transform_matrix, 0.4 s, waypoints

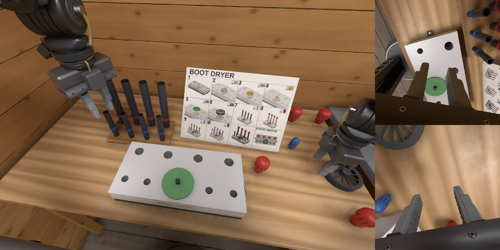R 456 -374 112, -1 0 -100, -99 14 1, 50. L 411 270 307, 0 0 -100, 88 -47 0, 28. Base. Camera 130 11 579, 68 10 -73, 14 -99 0
right matrix: -0.142 -0.990 -0.007 0.456 -0.990 0.142 0.003 -0.374 -0.002 0.007 -1.000 0.112; gripper: 0.050
left matrix: 0.473 0.881 0.005 0.411 0.881 -0.473 0.000 0.270 0.003 0.004 -1.000 0.307; gripper: 0.028
base: 0.000 0.000 0.000

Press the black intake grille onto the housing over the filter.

right matrix: -0.143 -0.990 -0.004 0.488 -0.990 0.143 -0.003 -0.504 0.004 0.003 -1.000 0.085
left matrix: 0.473 0.881 0.004 0.411 0.881 -0.473 0.001 0.270 0.003 0.003 -1.000 0.307
